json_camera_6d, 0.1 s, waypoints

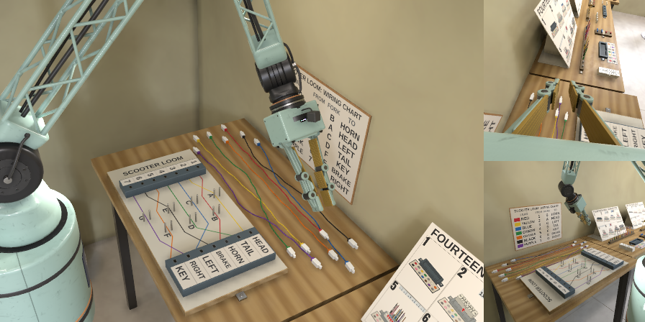R 199 96 1245, 34 94 2, -83 31 -47, 26. Camera 1029, 4 -80 -59
{"arm": {"position": [0.199, 0.096, 1.245], "rotation": [0.443, -0.144, -0.885, -0.830, 0.308, -0.466], "gripper": 0.026}}

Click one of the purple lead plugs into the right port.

{"arm": {"position": [0.198, 0.116, 1.260], "rotation": [0.444, -0.143, -0.884, -0.829, 0.308, -0.466], "gripper": 0.027}}
